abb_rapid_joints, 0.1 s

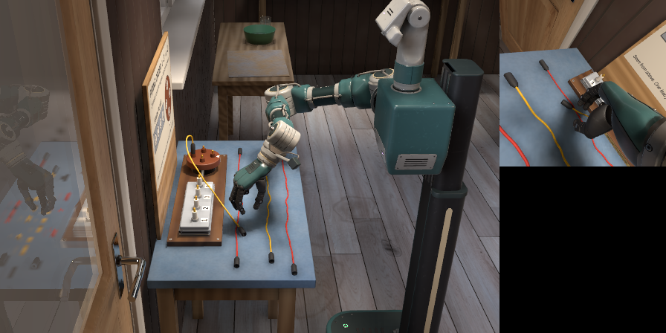R joints 73 25 -83 117 40 -82 67, 477 84 69, 4 0 -100, 91 40 3, 28, tips 15 25 124, 23 69 126, 6 68 125, -10 40 66, -21 39 59. Torso joints 640. Base. Camera 488 1500 1001, -1 -87 -49, -100 1 0
MoveAbsJ [73.1,24.5,-83.2,117.4,39.8,-82.2,67.3], vmax, fine, tool0;
g_MoveTo 27.9;
Set_thumb [15.0,25.4,124.0];
Set_index [23.4,68.6,125.6];
Set_middle [5.9,67.9,125.2];
Set_ring [-9.7,40.0,65.9];
Set_little [-21.3,38.9,59.3];
Set_torso [639.6];
Set_base [0.0,0.0,0.0];

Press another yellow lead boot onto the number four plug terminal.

MoveAbsJ [69.4,23.3,-82.1,114.6,38.3,-77.4,69.6], vmax, fine, tool0;
Set_thumb [14.7,25.0,124.2];
Set_index [22.9,68.5,125.3];
Set_ring [-9.7,39.9,65.9];
Set_little [-20.9,39.0,59.2];
Set_base [-0.2,-0.2,0.0];
